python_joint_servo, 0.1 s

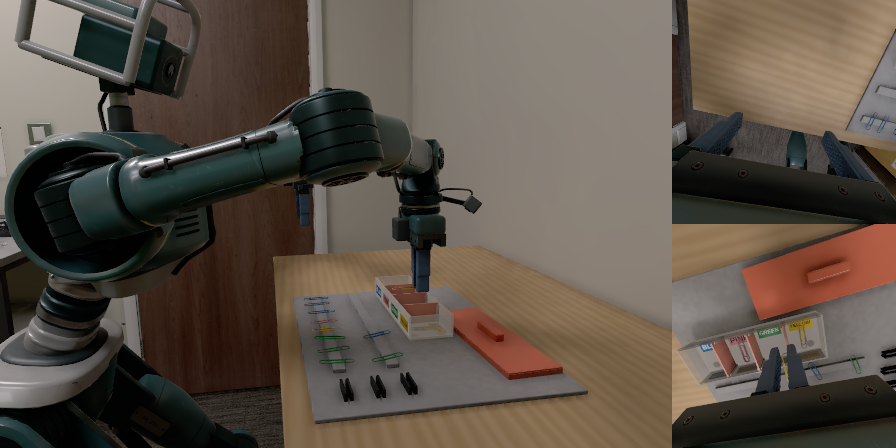R joints 106 24 -105 84 -75 84 -121, 510 -95 79, 1 -1 -100, -2 -100 1, 10. L joints 102 70 -79 125 -74 105 -123, 344 282 146, 0 0 -100, 0 -100 0, 110. Torso joints 266. Base. Camera 258 -800 305, 15 98 -16, 99 -16 -2
right.servo_j([1.846, 0.414, -1.828, 1.468, -1.314, 1.458, -2.111])
right.gripper.move(0.010)
left.servo_j([1.774, 1.221, -1.387, 2.174, -1.293, 1.835, -2.145])
left.gripper.move(0.110)
torso.move(0.266)
base.move(0.000, 0.000, 0.000)

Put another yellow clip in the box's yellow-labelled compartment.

right.servo_j([1.802, 0.469, -1.848, 1.443, -1.353, 1.430, -2.201])
right.gripper.move(0.008)
